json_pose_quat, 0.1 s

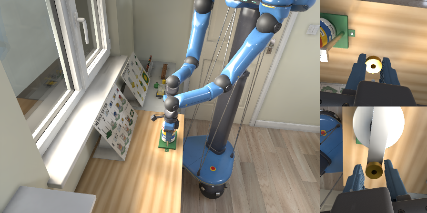R 454 -41 181, 0 0 -100, 89 -45 0, 36. L 613 125 193, 1 0 -100, 77 64 1, 27. Base. Camera 1231 756 1076, -52 -60 -61, -78 63 4
{"right": {"position": [0.454, -0.041, 0.181], "rotation": [0.000, 0.852, 0.524, -0.003], "gripper": 0.036}, "left": {"position": [0.613, 0.125, 0.193], "rotation": [0.001, 0.422, 0.906, 0.003], "gripper": 0.027}, "base": [0.000, 0.000, 0.000]}

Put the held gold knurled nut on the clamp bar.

{"right": {"position": [0.455, -0.040, 0.181], "rotation": [0.001, 0.706, 0.709, -0.003]}, "left": {"gripper": 0.000}}
